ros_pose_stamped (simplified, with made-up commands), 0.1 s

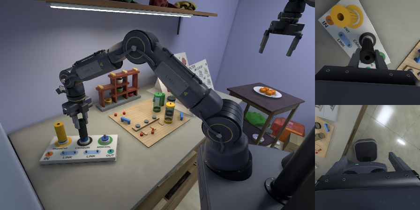R 441 -64 486, 0 0 -100, 0 -100 0, 110. L 171 754 133, 0 0 -100, 94 -34 0, 35. Base. Camera -374 374 603, 86 7 -50, 13 -99 8
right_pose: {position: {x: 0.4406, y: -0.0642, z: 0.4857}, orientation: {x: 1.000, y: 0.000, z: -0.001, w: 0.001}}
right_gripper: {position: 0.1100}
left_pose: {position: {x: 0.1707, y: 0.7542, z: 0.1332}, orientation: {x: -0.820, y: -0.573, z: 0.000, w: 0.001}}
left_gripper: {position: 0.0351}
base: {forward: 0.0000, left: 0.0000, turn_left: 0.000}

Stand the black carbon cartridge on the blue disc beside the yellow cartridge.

right_pose: {position: {x: 0.4406, y: -0.0643, z: 0.4857}, orientation: {x: 1.000, y: 0.000, z: -0.001, w: 0.000}}
left_pose: {position: {x: 0.1711, y: 0.7540, z: 0.1164}, orientation: {x: -0.820, y: -0.572, z: 0.000, w: 0.000}}
left_gripper: {position: 0.0246}
